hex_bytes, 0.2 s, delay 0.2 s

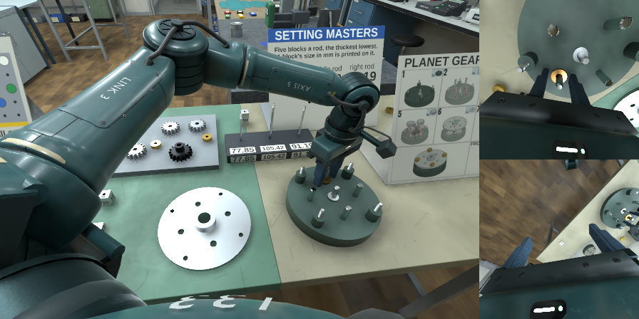R 430 109 74, 0 100 0, -86 0 51, 110. L 202 398 365, 1 100 -1, -83 0 -55, 40. Base. Head 30 43. Camera 443, 0 69 73, 100 0 0

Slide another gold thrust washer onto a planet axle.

8008008008008008000008038016C1800800800A36800800800800800
